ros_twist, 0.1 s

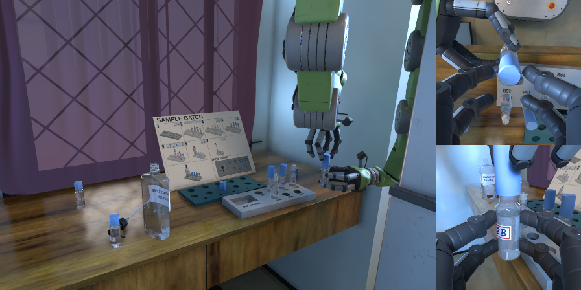R 296 -125 851, 34 94 0, 94 -34 0, 21, tips 19 -18 147, 18 19 146, -18 18 146, -18 -18 146. L 316 -121 932, 0 1 -100, -5 100 1, 30, tips 18 23 147, 18 -23 146, -18 -24 146, -18 24 146. Base. Camera -347 646 1206, 85 -47 -25, -48 -88 1

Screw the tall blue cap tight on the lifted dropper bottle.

right_twist: {linear: {x: 0.000, y: 0.000, z: 0.000}, angular: {x: 0.00, y: 0.00, z: 0.00}}
right_gripper: {position: 0.006}
right_thumb: {thumb_x: 0.000, thumb_y: 0.000, thumb_z: 0.000}
right_index: {index_x: 0.000, index_y: 0.000, index_z: 0.000}
right_middle: {middle_x: 0.000, middle_y: 0.000, middle_z: 0.000}
right_ring: {ring_x: 0.000, ring_y: 0.000, ring_z: 0.000}
left_twist: {linear: {x: 0.000, y: 0.000, z: 0.000}, angular: {x: 0.02, y: 0.02, z: -0.16}}
left_gripper: {position: 0.010}
left_thumb: {thumb_x: 0.000, thumb_y: 0.000, thumb_z: 0.000}
left_index: {index_x: 0.000, index_y: 0.000, index_z: 0.000}
left_middle: {middle_x: 0.000, middle_y: 0.018, middle_z: 0.000}
left_ring: {ring_x: 0.000, ring_y: -0.018, ring_z: 0.000}
cmd_vel: {linear: {x: 0.000, y: 0.000}, angular: {z: 0.00}}
